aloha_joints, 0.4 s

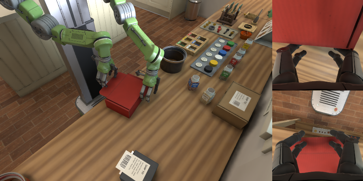R joints -23 -51 80 66 42 -121 -39, 333 -86 90, -5 -1 -100, -25 97 0, 68, tips 18 -42 146, 18 42 147, -18 42 146, -18 -42 147. L joints -17 4 54 26 34 -90 -35, 555 23 39, 9 -16 -98, -22 96 -17, 68, tips 19 42 147, 18 -42 147, -18 -42 147, -18 42 146. Torso joints 773. Base. Camera 876 -412 727, -44 46 -77, 72 70 0
[-0.292, 0.065, 0.936, 0.445, 0.589, -1.566, -0.609, 0.54, 0.019, 0.042, 0.147, 0.018, -0.042, 0.147, -0.018, -0.042, 0.147, -0.018, 0.042, 0.146, -0.410, -0.891, 1.394, 1.149, 0.730, -2.110, -0.685, 0.54, 0.018, -0.042, 0.146, 0.018, 0.042, 0.147, -0.018, 0.042, 0.146, -0.018, -0.042, 0.147, 0.773, 0.000, 0.000, 0.000]

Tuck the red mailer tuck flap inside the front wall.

[-0.292, 0.071, 0.931, 0.442, 0.589, -1.564, -0.610, 0.54, 0.019, 0.042, 0.147, 0.018, -0.041, 0.147, -0.018, -0.042, 0.147, -0.018, 0.042, 0.146, -0.402, -0.768, 1.246, 1.087, 0.637, -1.942, -0.785, 0.54, 0.018, -0.041, 0.146, 0.018, 0.042, 0.147, -0.018, 0.042, 0.146, -0.018, -0.042, 0.147, 0.772, 0.000, 0.000, 0.000]
